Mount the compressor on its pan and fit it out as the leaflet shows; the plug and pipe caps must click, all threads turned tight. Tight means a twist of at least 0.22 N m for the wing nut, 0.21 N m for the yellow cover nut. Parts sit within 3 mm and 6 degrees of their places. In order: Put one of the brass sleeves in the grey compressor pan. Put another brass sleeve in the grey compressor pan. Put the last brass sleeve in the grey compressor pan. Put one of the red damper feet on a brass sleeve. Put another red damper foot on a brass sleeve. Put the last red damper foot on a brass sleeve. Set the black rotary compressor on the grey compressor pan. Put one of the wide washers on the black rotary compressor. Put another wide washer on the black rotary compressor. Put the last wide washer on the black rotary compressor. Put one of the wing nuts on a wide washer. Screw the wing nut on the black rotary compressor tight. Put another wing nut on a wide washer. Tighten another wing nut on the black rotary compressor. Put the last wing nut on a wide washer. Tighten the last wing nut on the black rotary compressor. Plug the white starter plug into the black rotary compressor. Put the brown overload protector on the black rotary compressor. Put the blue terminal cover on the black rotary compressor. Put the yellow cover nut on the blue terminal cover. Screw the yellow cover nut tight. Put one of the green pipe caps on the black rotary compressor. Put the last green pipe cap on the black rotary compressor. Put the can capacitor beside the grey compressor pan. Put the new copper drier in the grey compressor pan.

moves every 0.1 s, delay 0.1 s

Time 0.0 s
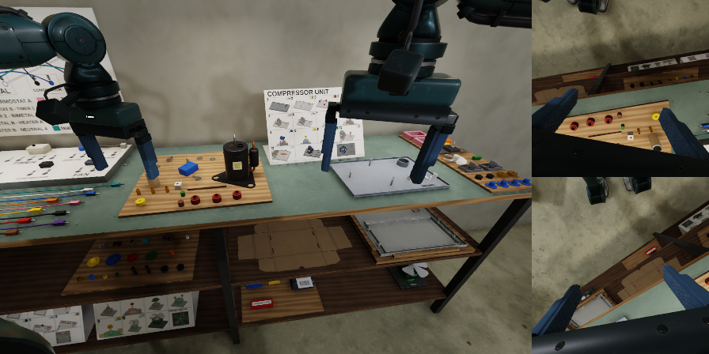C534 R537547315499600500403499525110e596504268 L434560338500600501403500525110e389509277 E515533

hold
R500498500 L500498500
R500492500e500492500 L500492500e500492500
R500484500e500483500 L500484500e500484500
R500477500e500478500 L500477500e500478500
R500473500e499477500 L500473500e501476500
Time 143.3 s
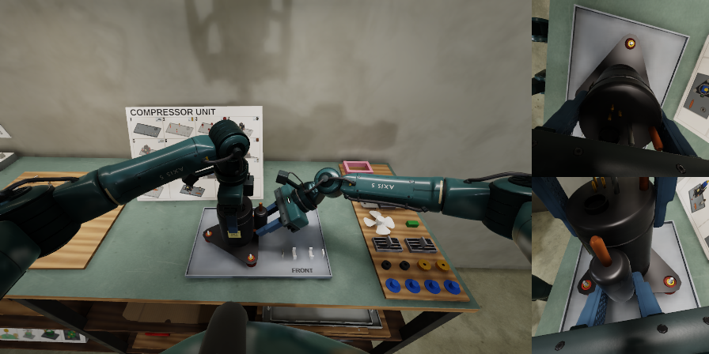C542 R495624333422561489484496599033e598566300 L480612334495600503498497600084e421565292 E492541

hold
R500496500 L500493499501500501500
R499496501502500502500 L500492499501500502500
R499496501501500502500
L500495499499500501500
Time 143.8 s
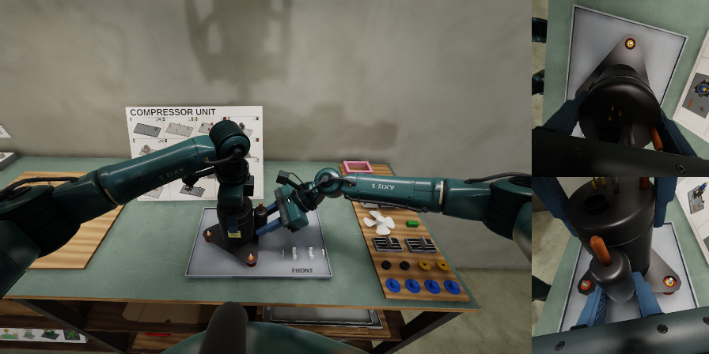C542 R494624334421560490484495599033e598567300 L480612334494600504498496600084e421564292 E492541

R500498499499501500500 L500495499
hold
hold
hold
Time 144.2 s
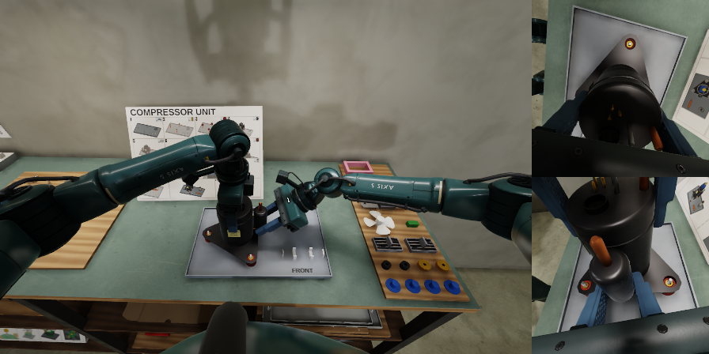C542 R494624334421561490484496599033e598567300 L480612334495600503498497600084e421565292 E492541

hold
L500495499499500500500
R500497500500500499500 L499495499499500499500
L498495498500500498500
R499497499501500499500 L498495498500500498500
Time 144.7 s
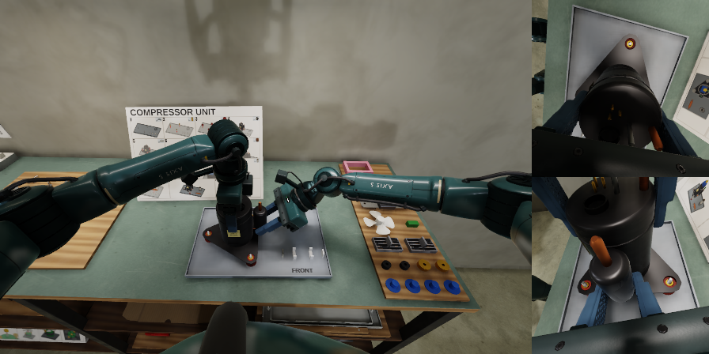C542 R494624334422562489484497599033e597566301 L480612334496600502498498600084e421565291 E492541

R500497499501500498500 L499495498500500498500
L499494498
hold
hold
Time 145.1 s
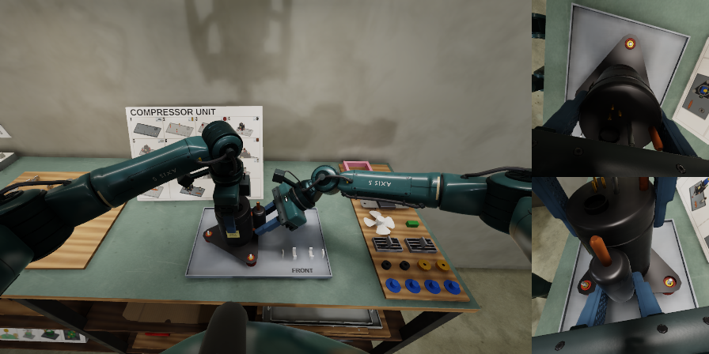C542 R494624334424564489483497599033e597565302 L479612334499600503498497600084e419566290 E492541

hold
R501497500500501501500 L501494499
R501498500 L501494500499501502500
R501498500499501502500 L501494500
R501498500499500502500 L501495500498500502500
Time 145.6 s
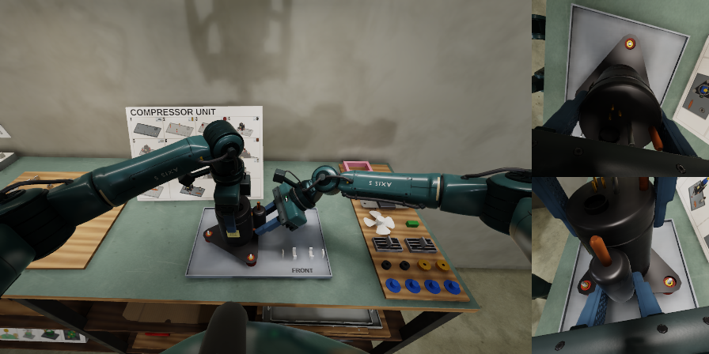C542 R494624334423563489484497599033e597565301 L479613335498600502499498600084e420565291 E492541

R501498500498500502500 L501495500497500502500
R501499500498500502500 L501495500
R501499500 L501496499
R500499500 L501496499
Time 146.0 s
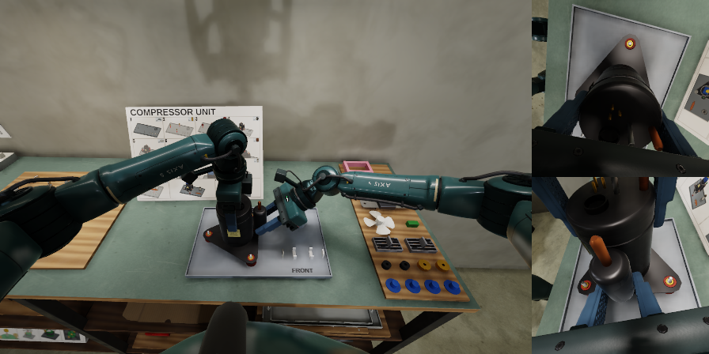C542 R494625334422562487484500599033e596567301 L480613335497600499498501600084e421565292 E492541

R500499499
L500495499499500501500
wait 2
R500497499 L500494499
R500496499 L500493499
L500493498
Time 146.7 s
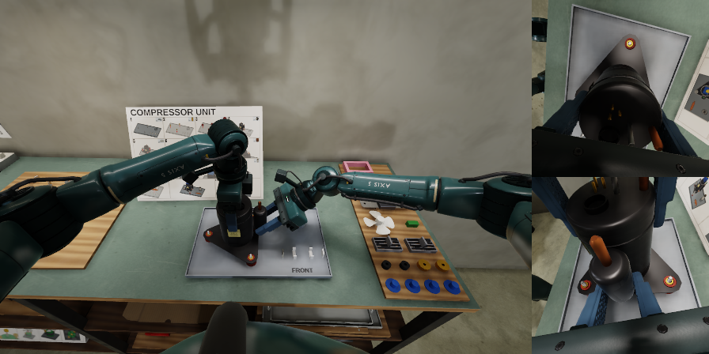C542 R494625334422562487484500599033e596567301 L480613335497600499498501600084e422565292 E492541

R500496498 L500493497
hold
R500497499 L500494498
R500499499 L500495499
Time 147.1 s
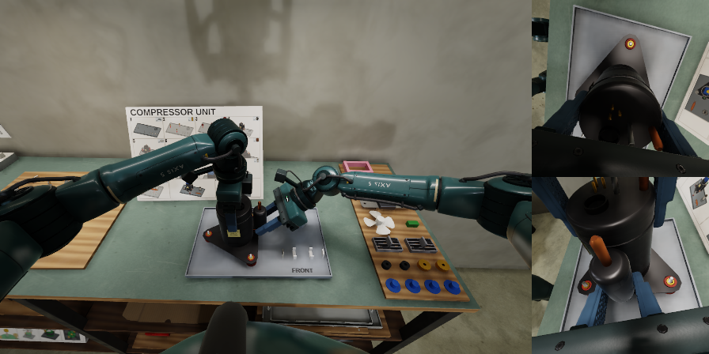C542 R494624334422562487484500599033e597567301 L480613335497600499498501600084e421565292 E492541

R500500500 L500496499
L501496499
L501496499499500501500
hold
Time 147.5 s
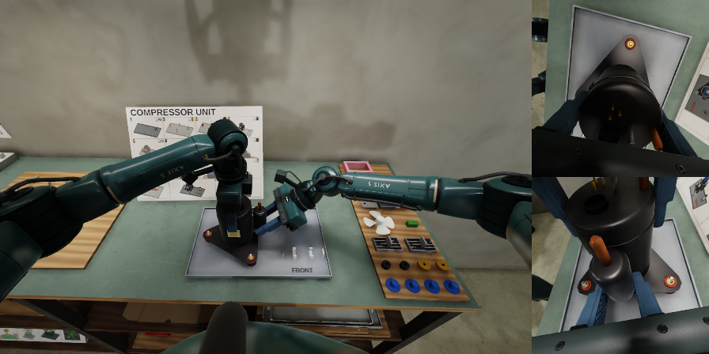C542 R494625334422562487484500599033e596567301 L480613335497600499498501600084e422565292 E492541

hold
R500501499500500500514 L500500499499500500526
hold
hold
L500502499499500501500
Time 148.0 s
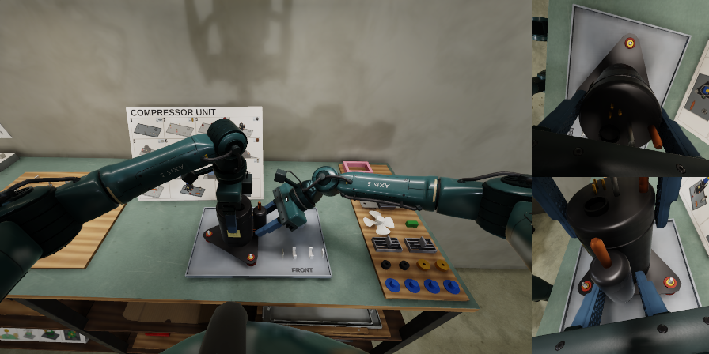C542 R494625335422561487484500599046e596567302 L480613335497600500498500600094e421565292 E492541

hold
hold
R504497500 L500497499
R511491502 L500491500
